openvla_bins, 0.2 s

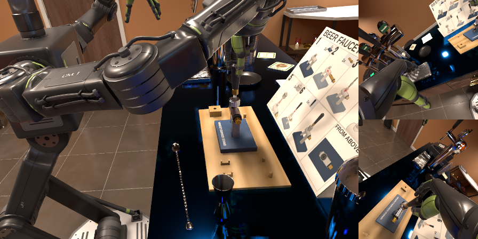R 146 -133 642, 7 85 52, -13 -51 85, 29, tips 15 25 124, 24 68 125, 7 69 125, -10 40 66, -21 39 60. L -139 -384 938, 8 85 52, -99 14 -8, 96, tips 15 12 123, 21 -106 124, 4 -106 125, -13 -107 122, -28 -104 102. Base. Camera 1406, -8 -85 -53

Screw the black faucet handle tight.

128 128 128 129 135 133 65 128 130 128 128 126 128 128 125 128 128 128 128 128 128 128 128 128 128 128 128 128 255 128 128 128 128 128 128 128 128 128 128 128 128 128 128 128 128 128 128
